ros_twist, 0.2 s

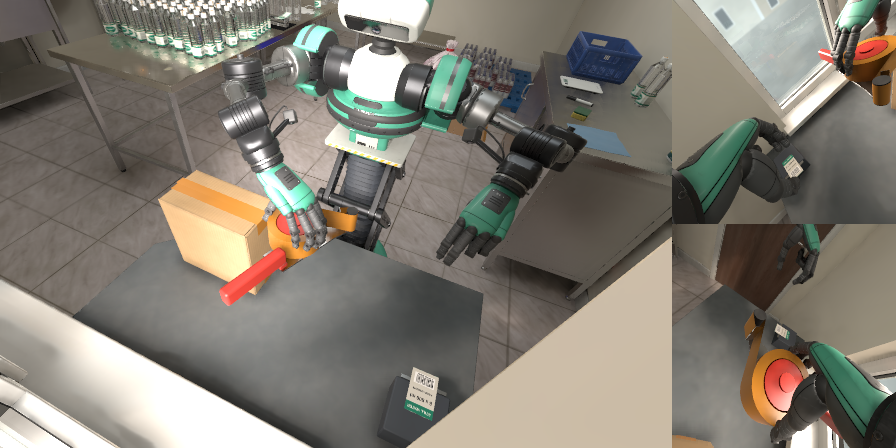R 591 34 333, 5 -6 -100, 13 99 -5, 96, tips 0 -10 121, 23 108 122, 4 105 123, -14 97 121, -29 82 110. L 515 328 351, 11 -12 -99, -96 25 -13, 47, tips 15 -16 124, 23 -77 125, 6 -78 125, -10 -41 66, -22 -39 60. Base. Camera 970 252 792, -66 -23 -72, -41 91 8

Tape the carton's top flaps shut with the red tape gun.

right_twist: {linear: {x: 0.000, y: 0.000, z: 0.000}, angular: {x: 0.00, y: 0.00, z: 0.00}}
right_gripper: {position: 0.087}
right_thumb: {thumb_x: 0.000, thumb_y: 0.000, thumb_z: 0.000}
right_index: {index_x: 0.000, index_y: 0.000, index_z: 0.000}
right_middle: {middle_x: 0.000, middle_y: 0.000, middle_z: 0.000}
right_ring: {ring_x: 0.000, ring_y: 0.000, ring_z: 0.000}
right_little: {little_x: 0.000, little_y: 0.000, little_z: 0.000}
left_twist: {linear: {x: 0.000, y: 0.000, z: 0.000}, angular: {x: 0.00, y: 0.00, z: 0.00}}
left_gripper: {position: 0.047}
left_thumb: {thumb_x: 0.000, thumb_y: 0.000, thumb_z: 0.000}
left_index: {index_x: 0.000, index_y: 0.000, index_z: 0.000}
left_middle: {middle_x: 0.000, middle_y: 0.000, middle_z: 0.000}
left_ring: {ring_x: 0.000, ring_y: 0.000, ring_z: 0.000}
left_little: {little_x: 0.000, little_y: 0.000, little_z: 0.000}
cmd_vel: {linear: {x: -0.003, y: 0.224}, angular: {z: 0.00}}
